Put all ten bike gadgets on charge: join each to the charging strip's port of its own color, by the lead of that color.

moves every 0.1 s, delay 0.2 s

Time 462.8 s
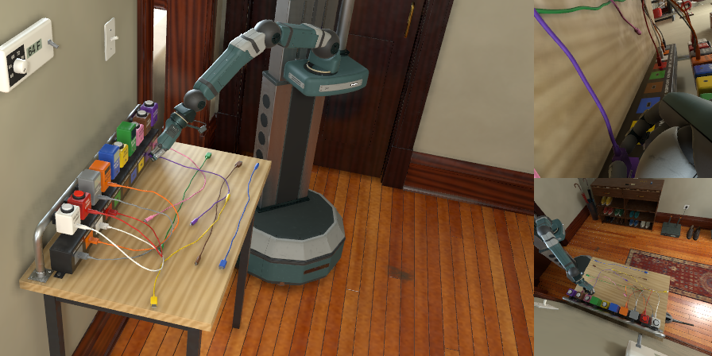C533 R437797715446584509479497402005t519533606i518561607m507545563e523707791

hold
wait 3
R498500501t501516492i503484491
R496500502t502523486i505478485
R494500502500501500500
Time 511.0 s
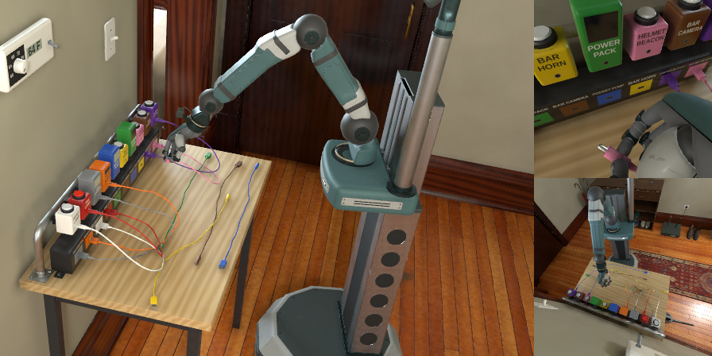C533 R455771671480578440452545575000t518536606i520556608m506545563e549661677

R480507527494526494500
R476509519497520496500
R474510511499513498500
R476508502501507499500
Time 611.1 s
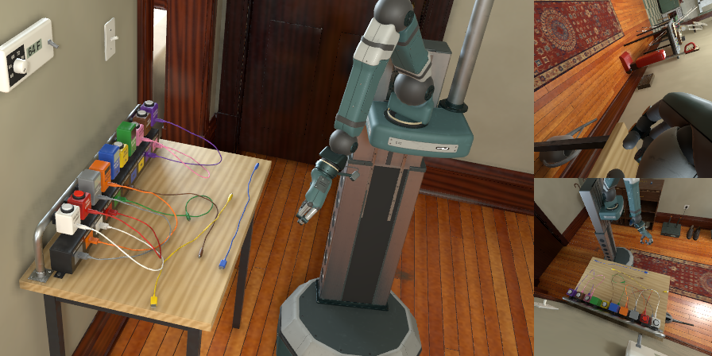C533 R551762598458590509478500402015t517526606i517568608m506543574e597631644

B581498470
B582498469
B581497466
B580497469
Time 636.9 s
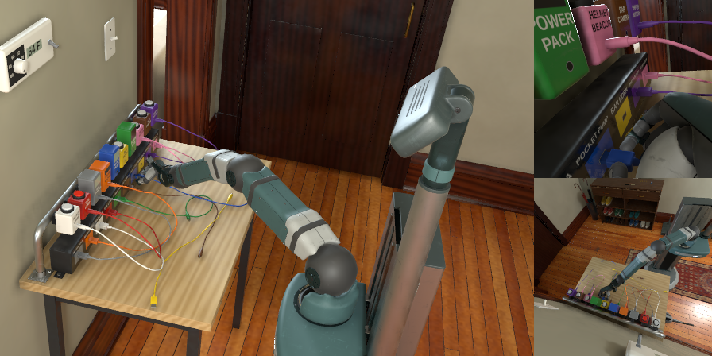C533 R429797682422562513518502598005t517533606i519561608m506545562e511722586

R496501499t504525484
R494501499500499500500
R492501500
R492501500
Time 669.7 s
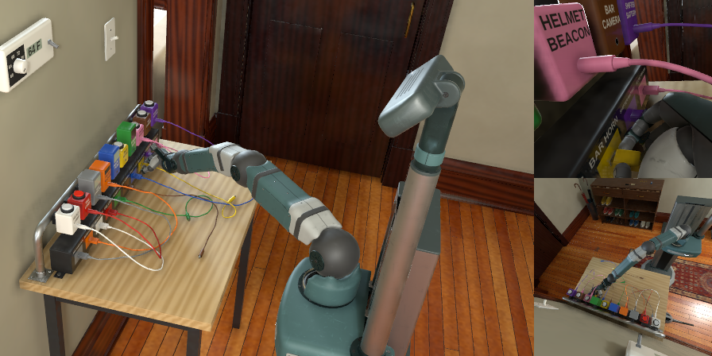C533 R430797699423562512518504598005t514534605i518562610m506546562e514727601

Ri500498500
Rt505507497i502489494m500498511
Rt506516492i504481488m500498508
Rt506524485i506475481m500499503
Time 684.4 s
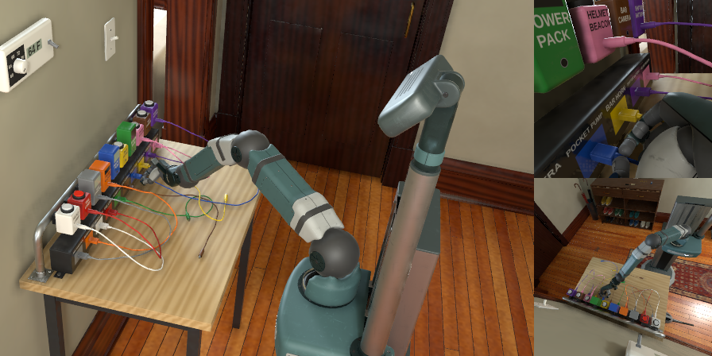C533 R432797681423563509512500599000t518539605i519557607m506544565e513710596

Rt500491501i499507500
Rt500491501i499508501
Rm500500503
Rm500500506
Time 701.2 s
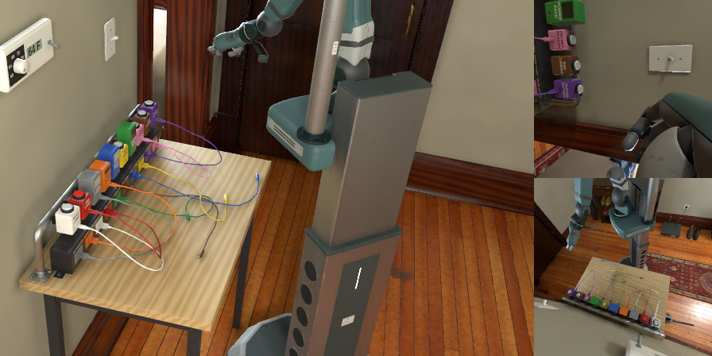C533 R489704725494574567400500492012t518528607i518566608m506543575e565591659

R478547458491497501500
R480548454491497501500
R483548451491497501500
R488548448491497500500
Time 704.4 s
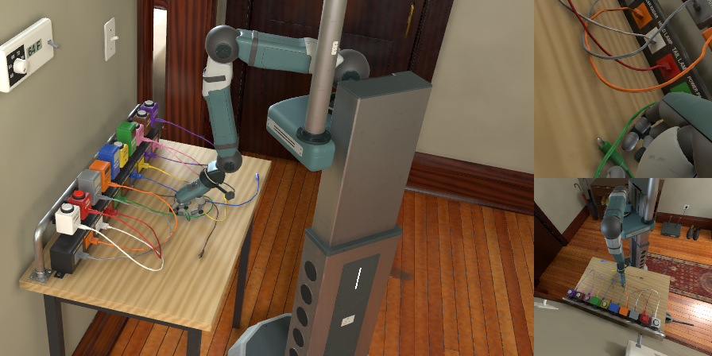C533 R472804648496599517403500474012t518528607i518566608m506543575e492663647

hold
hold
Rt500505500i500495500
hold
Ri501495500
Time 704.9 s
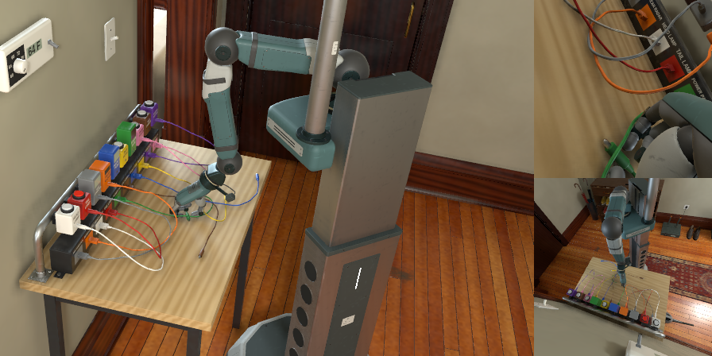C533 R472805647495598517404500473011t518528607i518566608m506543575e492665646

Ri501496500
Rt500501500i500497500
Rt500502500
Rt500506496i501492496m500500498
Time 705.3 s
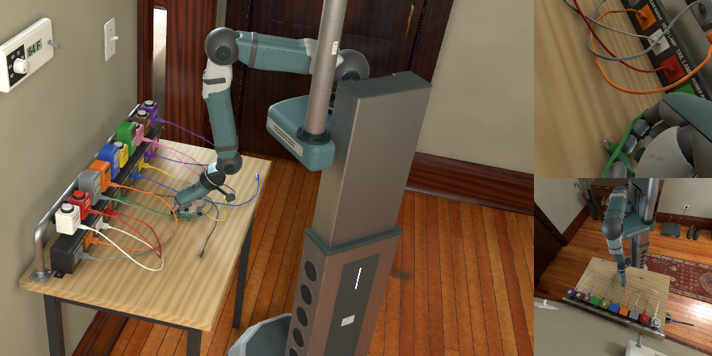C533 R472805647495598517404500473004t518533607i518560608m506543575e492665646

Rt501513492i503485492m501500497
Rt501509494i502489494m501500497
Rt500504498i501494497m500500497
R501501490500502500500t500502500i500496499m500500497
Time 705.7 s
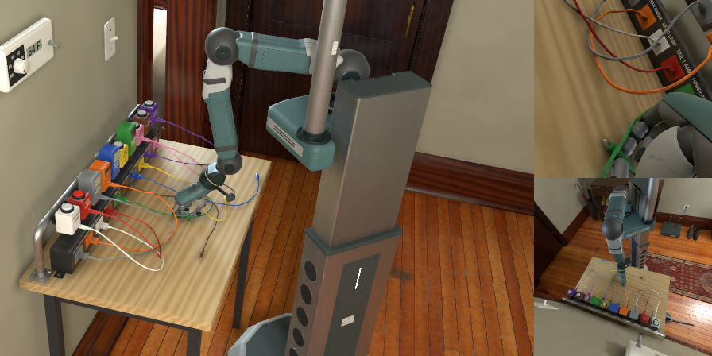C533 R472805647496598517404500473000t518536605i519557607m506543573e492665646

R500501491498504500500t500501500i500497499m500500497
R500501493495509499500i500497499m500500497
R500500496492514499500t500501500i500498499
R500501498489520499500m500501499
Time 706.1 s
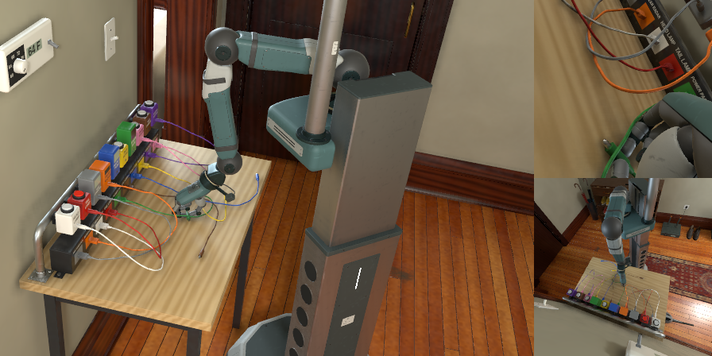C533 R472805647496599515403500475000t518535606i519556608m507543569e492665646

R500501500486524500500t500501500m500501501
R500501500484527501500t500501500i500499500m500500503
R500502501484527503500
R500502501485525504500t500501500m500500503
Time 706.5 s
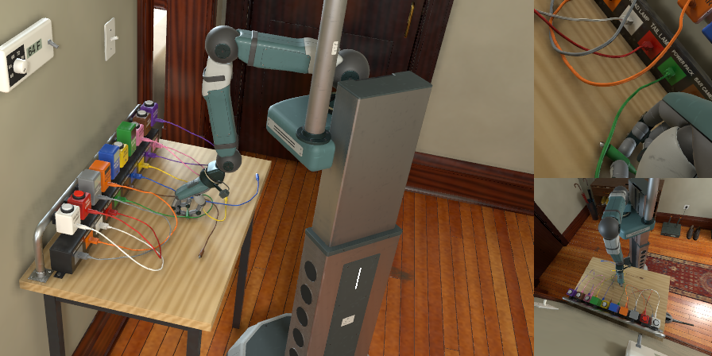C533 R472805649500600500400500500000t517535606i519556608m507544567e492665650

R500502500487522505500
R500502498490517504500m500500502
R500502496493512503500
R500502493497507502500
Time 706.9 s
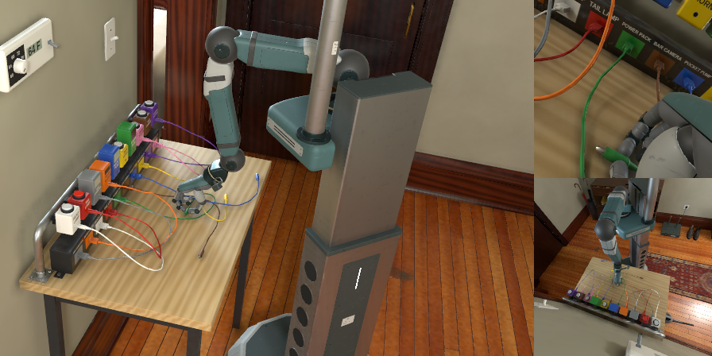C533 R471805652492597478406500535001t517534606i518556608m507543571e492667655

hold
Rm500500501
R500501490501500500500
hold
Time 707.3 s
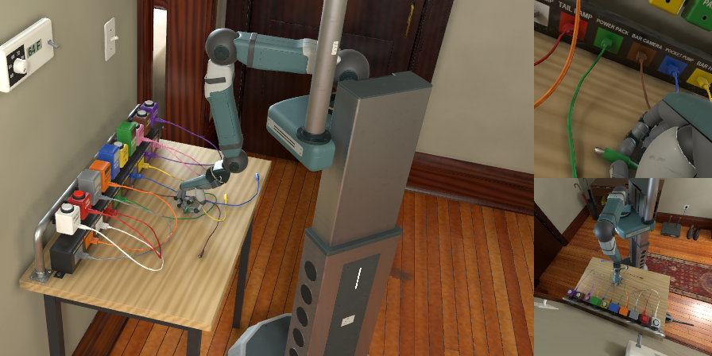C533 R471805654486595472411500545001t517534606i518556608m507543572e492669657

Rt501503499i501497499
Rt501506497i501494497m500500498
Rt501510495i502491495m500500497
Rm500500497
Rt501510495i502491495m500500497
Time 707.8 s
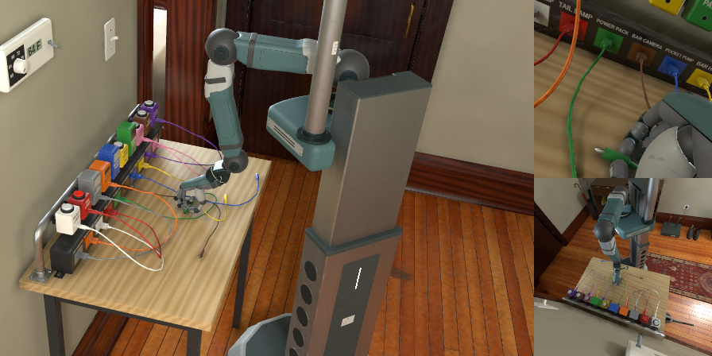C533 R471805654486595472411500545000t518535606i519556608m507543571e492669657

Ri501491495m500500497
R498498490500501500500m500500497
R495492490499502499500m500500497
R487487489495507497500
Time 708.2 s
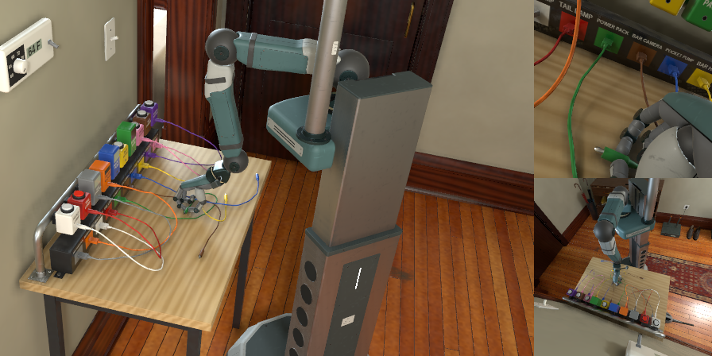C533 R471805654486595472411500545000t518535606i521555608m507543567e492669657

R474484487489513495500t501511494i500490494m500501498
R463482485484519492500m500501498
R457478486482524490500
R459472490482527490500m500501499
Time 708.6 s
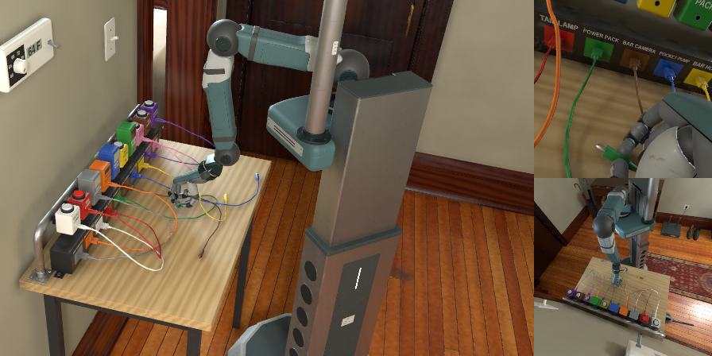C533 R464800652488592463417511555000t518536606i519555608m507544564e493663656

R465467496484528490500
R474464503486530490500
R482464510487531490500
R489467517488532490500
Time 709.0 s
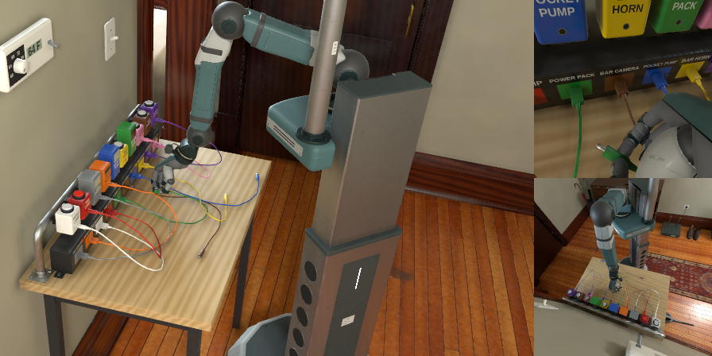C533 R448787651484583446446538575000t518536606i519555608m507545563e495650655

R495473522490532490500
R500481527491532491500
R503487531492532492500
R499493531494529493500
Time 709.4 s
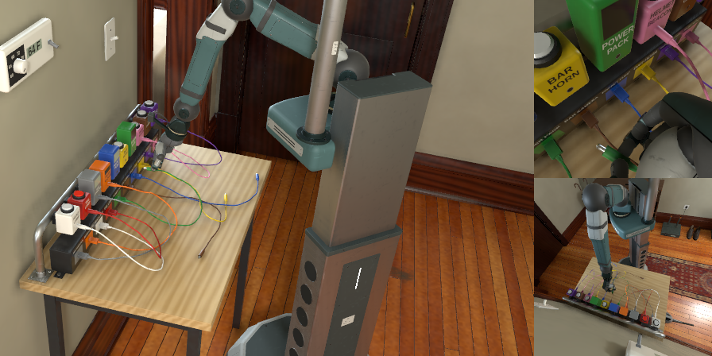C533 R443774661470576443489557581000t518536606i519555608m507545563e500638659

R490498527496523494500
R483502519498515495500
R482505510499508497500
R487504503501503499500
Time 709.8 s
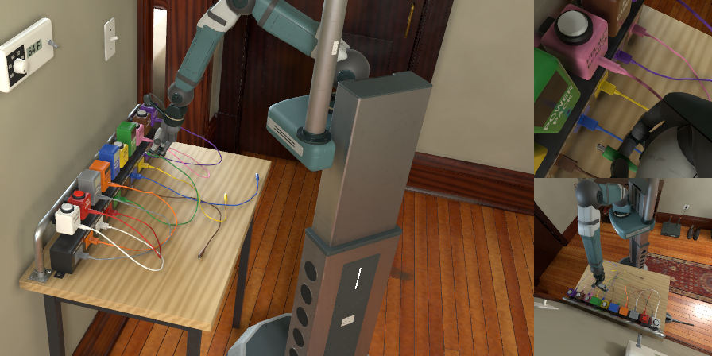C533 R440771675457574449524564573000t518536606i519555608m507545563e502636665

hold
R499500496
hold
hold
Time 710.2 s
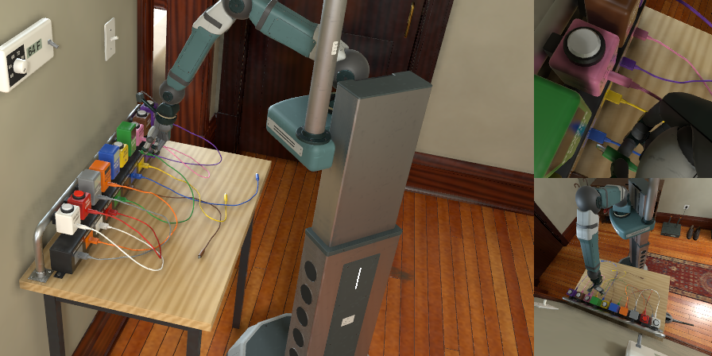C533 R436773677456575450528564571000t518536606i519555608m507545563e501640667

hold
hold
R501500494
R501500492501500500500
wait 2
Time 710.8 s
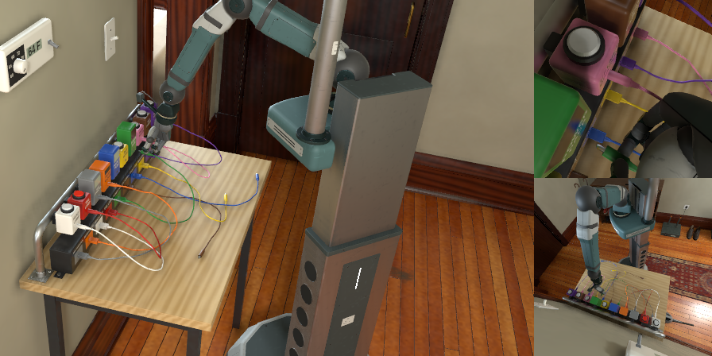C533 R436773677456575450528564572000t518536606i519555608m507545563e501639667

hold
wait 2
R499501498502497500500
R498501501503494501500
R497501502503493501500
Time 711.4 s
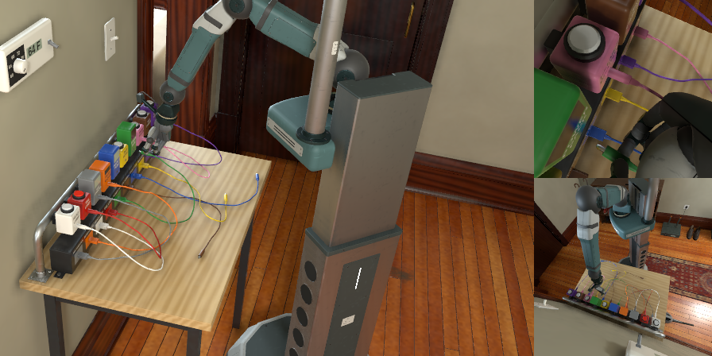C533 R436773676456575450528564572000t518536606i519555608m507545563e501639666

R498501502503493501500
R499501499503495500500
R499500497
hold
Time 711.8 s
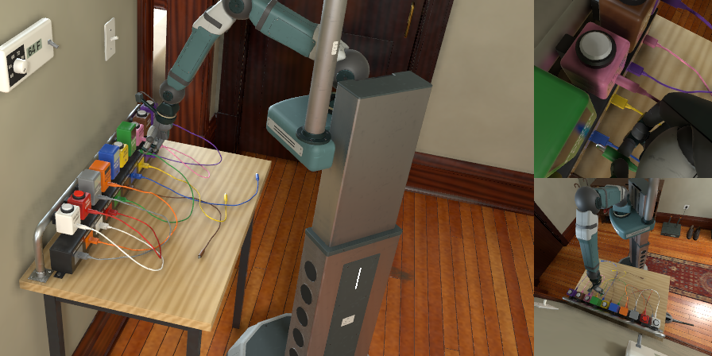C533 R435773679459575448520562576000t518536606i519555608m507545563e501640668

hold
hold
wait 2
R497501496
R494501497
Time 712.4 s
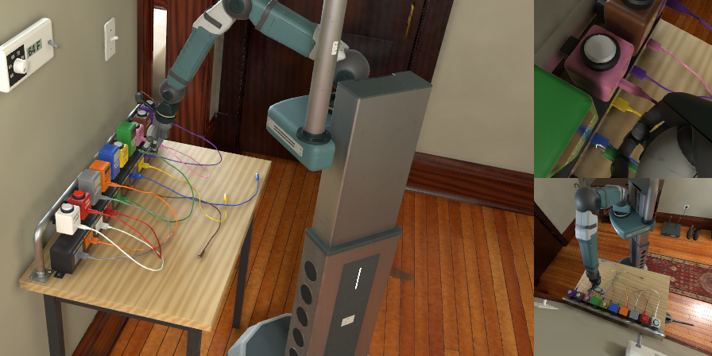C533 R435773679460576448518562576000t518536606i519555608m507545563e501640668

R493501497501501499500
R493500497
R494499497
R495499497
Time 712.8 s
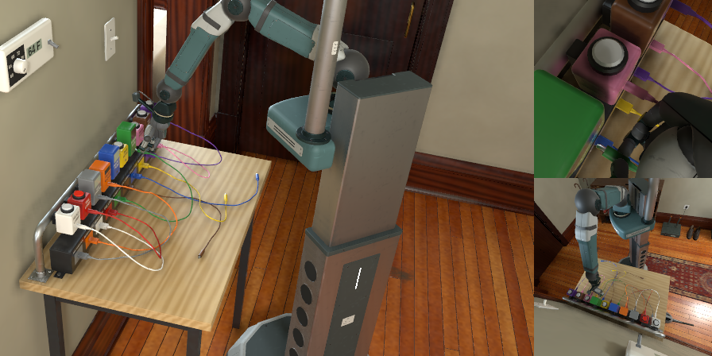C533 R433773679461576448519562576000t518536606i519555608m507545563e500641668

R496499498
R497498498
hold
hold
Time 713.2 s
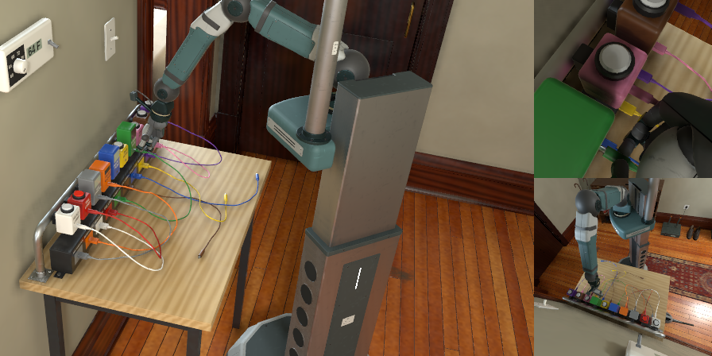C533 R431773680461576448519562576000t517536606i519555608m507545563e500642668

hold
R497499496501501501500
R495499497501502502500t503516491i504485490
R493499497t504523485i505479484
R490499497
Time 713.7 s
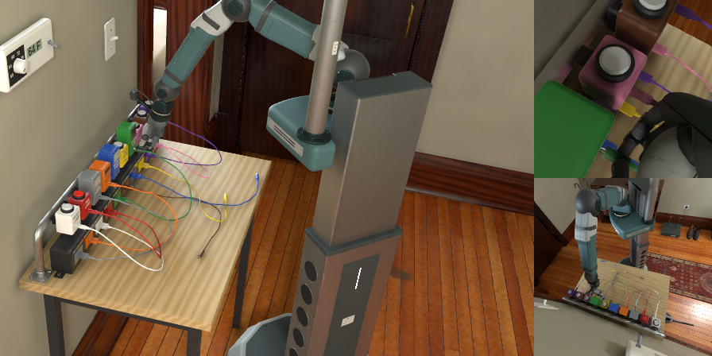C533 R431772680460576448519562576000t517536606i519555608m507545563e500642668

R489499497t504523484i505478483
R489499498
hold
R493499497
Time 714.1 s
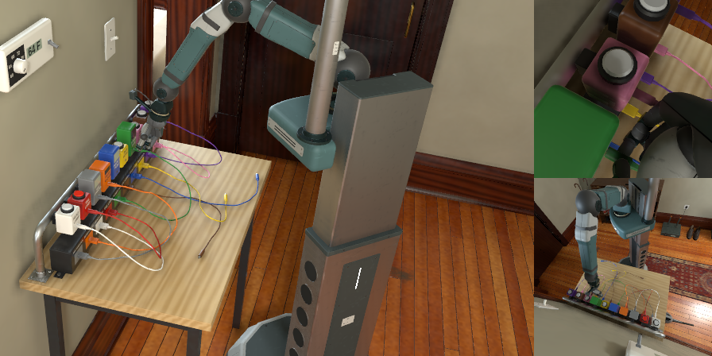C533 R430772680459575448520562576000t516537606i519556608m507545563e500643668

hold
hold
hold
R496499496
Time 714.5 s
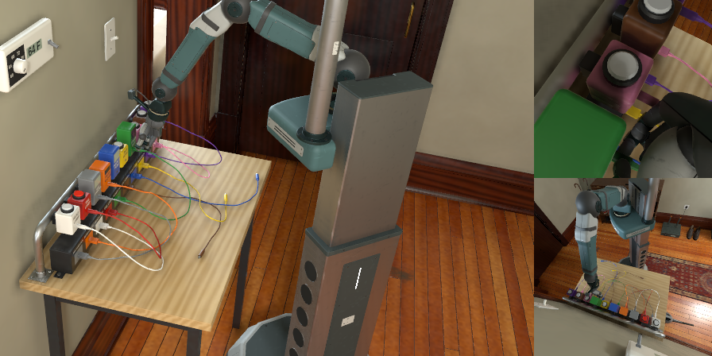C533 R429772681459575448520563576000t516537606i519556608m507545563e500643668

R498499496
R500499495
R501499495
R501499495
hold
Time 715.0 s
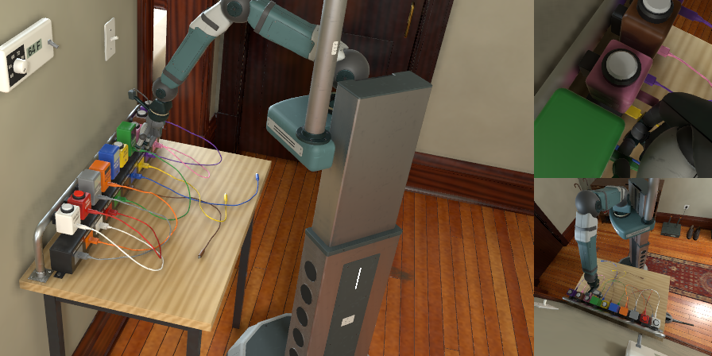C533 R429772680458575449519563576000t517537606i519556608m507545563e500643668

hold
R500499496502499501500
R499499496503498502500
R497499496
R494499497502499501500
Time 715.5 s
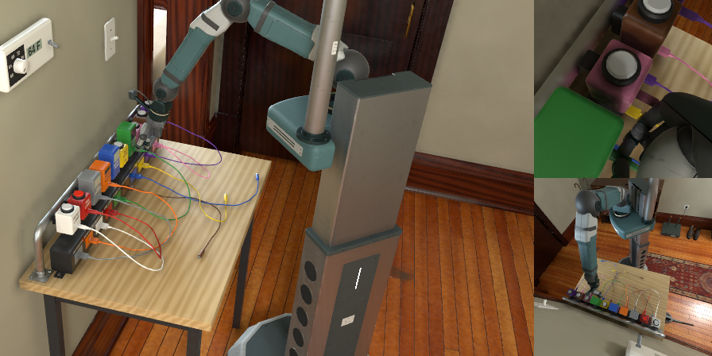C533 R429772680458575448518562576000t517537606i519556608m507545563e500642668

R492498497
R491498497
R491498497
hold
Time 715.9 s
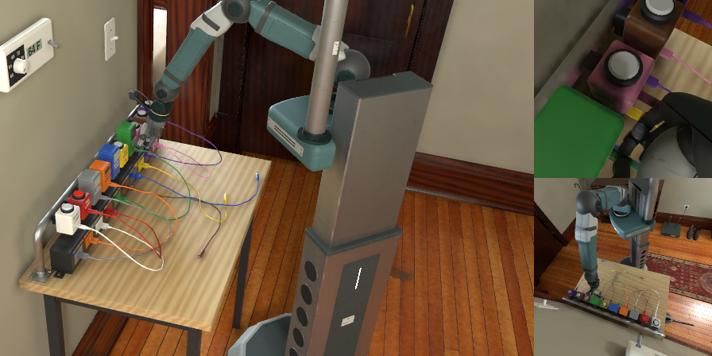C533 R429772681459575448516562577000t516537606i519556608m507545563e500643668

hold
R494498496
R497498496
R499498495
R501498495
hold
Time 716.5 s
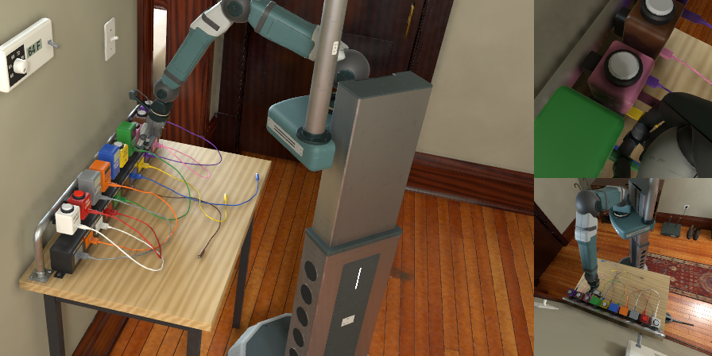C533 R429772681458575448516562577000t516537606i519556608m507545563e500643668

R501498495
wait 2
Rt502512493i503487492
Rt499500500i500499500
R500499495t500498500i500502500
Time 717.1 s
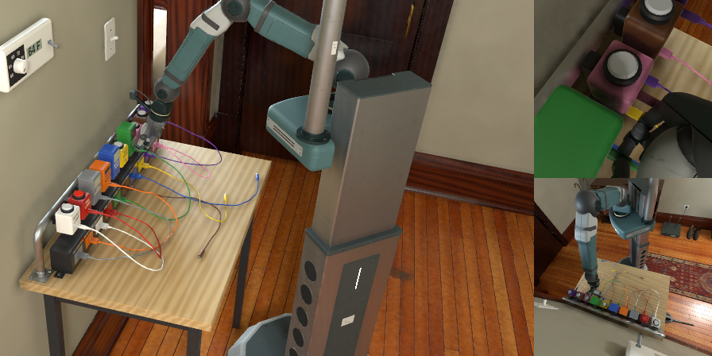C533 R429772680458575448516562577000t517537606i519556609m507545563e500642668

Rt500496500i500504500
Rt500490500i499510499m500499503
Rt500490501i499511498m500499507
R501501495501501500500t500494501i499507499m500498507
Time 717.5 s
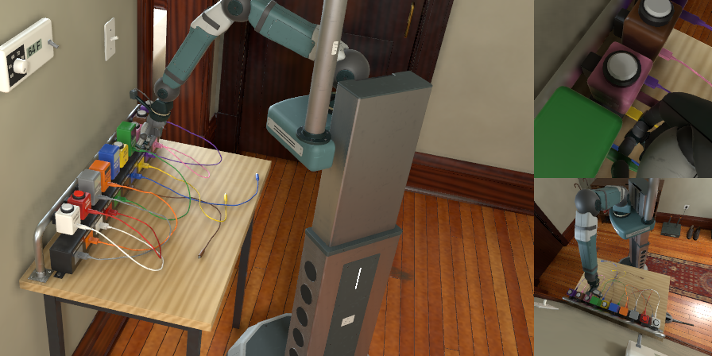C533 R429772681458575448516562577003t517534606i518560609m507545563e500642668

Rt500498500m500500506
Rm500500504
Rm499500503
Rt501500500
